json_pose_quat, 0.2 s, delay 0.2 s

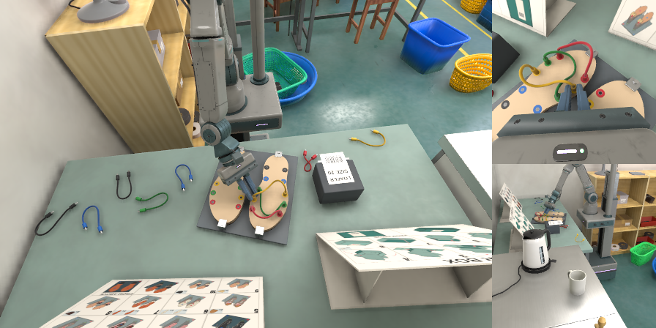R 539 60 853, 57 37 -73, 54 -84 0, 10. Camera 884 64 1516, -57 -2 -82, 8 99 -8
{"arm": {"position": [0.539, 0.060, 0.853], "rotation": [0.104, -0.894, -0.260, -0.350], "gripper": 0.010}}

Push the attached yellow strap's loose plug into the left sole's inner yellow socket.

{"arm": {"position": [0.541, 0.060, 0.834], "rotation": [0.103, -0.896, -0.261, -0.345], "gripper": 0.000}}
